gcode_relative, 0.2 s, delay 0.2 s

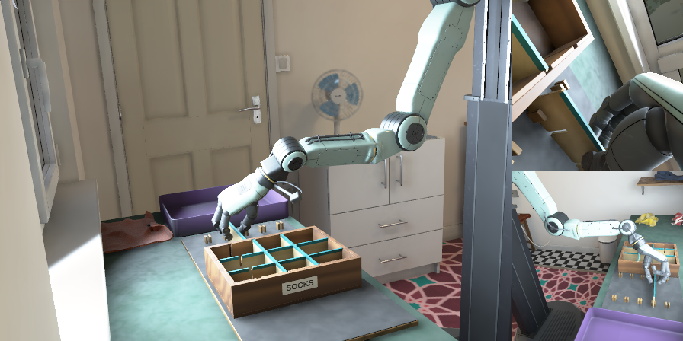R 726 -57 69, 5 -47 -88, 100 4 4, 16, tips 20 39 149, 31 73 150, 8 73 149, -13 48 80. Base. Camera 1030 1131 525, -29 -93 -23, -95 32 -7

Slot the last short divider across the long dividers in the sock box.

G91 G1 X0.0 Y0.0 Z0.0 A0.0 B0.0 C0.0 S6.2
M100 (thumb) 0.0 2.0 0.0
M100 (index) 0.0 -2.0 0.0
M100 (middle) 0.0 -1.5 0.0
